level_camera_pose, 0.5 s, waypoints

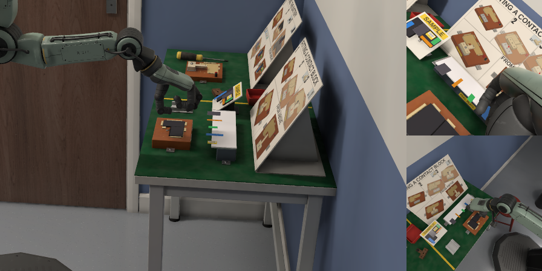R -29 771 1797, 10 99 0, 98 -10 20, 22, tips 22 28 128, 23 85 130, 8 52 90, -14 48 80. Base. Camera 861, 2 42 91, 100 -5 0
R493693699510599500598490520022t500500500i500500500m500500500r500500500 B500500500

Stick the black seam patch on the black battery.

R502695711519598505572482568022t499501501i499501500r501500499
